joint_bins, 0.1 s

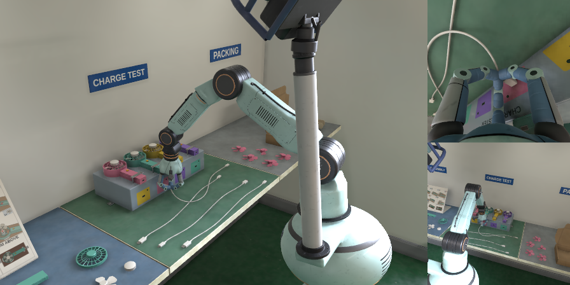R joints -6 43 87 -7 35 -1, 572 50 38, 13 -4 -99, 97 22 11, 0, tips 0 -6 133, 7 3 134, -6 2 133. Torso joints 268. Base. Camera -369 1011 796, 55 -74 -38, -80 -59 -1

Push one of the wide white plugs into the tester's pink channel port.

128 127 131 128 127 128 45 128 128 128 128 128 128 128 128 128 128 128 128 128
